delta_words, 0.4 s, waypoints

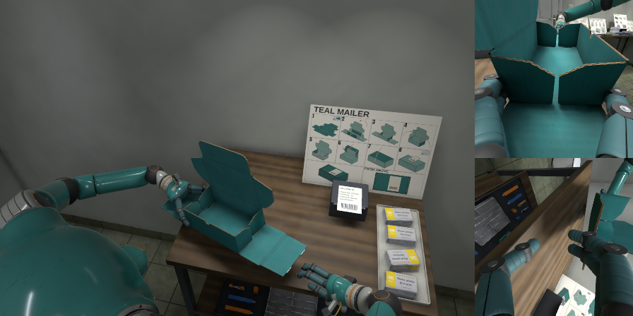R 145 928 544, -61 51 61, -47 -85 24, 40, tips 0 -29 145, 12 28 147, -12 28 146. L -166 918 814, 78 12 -61, -62 3 -79, 126, tips 0 79 143, 12 -70 147, -12 -70 147. Base. Camera 1791, -4 65 76, 100 6 0

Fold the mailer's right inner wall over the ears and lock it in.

R left 48 down 20 away 41 tipaway 0 close 1t500500500i500500500m500500500 L left 1 down 19 tipaway 0 close 9t500478507i500517505m500525505 B500500500
